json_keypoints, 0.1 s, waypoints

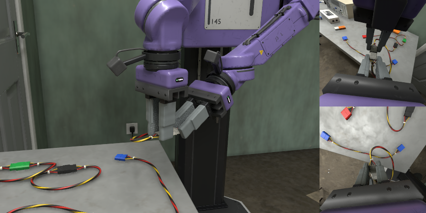R 571 -340 899, 0 0 -100, -87 -48 0, 23. L 545 -294 893, 42 -76 -50, -87 -49 0, 22. Camera 1122 -460 1115, -94 20 -28, 21 98 1
{"right": {"points": [571.3, -339.1, 1019.4, 589.8, -329.2, 899.3, 552.1, -350.0, 899.5]}, "left": {"points": [494.3, -202.9, 952.5, 526.4, -304.0, 892.6, 562.9, -283.7, 892.4]}}

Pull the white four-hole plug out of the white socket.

{"right": {"points": [573.2, -341.6, 1019.2, 581.4, -337.0, 899.2, 564.0, -346.9, 899.3]}, "left": {"points": [494.4, -203.0, 952.7, 536.0, -298.8, 892.8, 553.5, -289.1, 892.7]}}
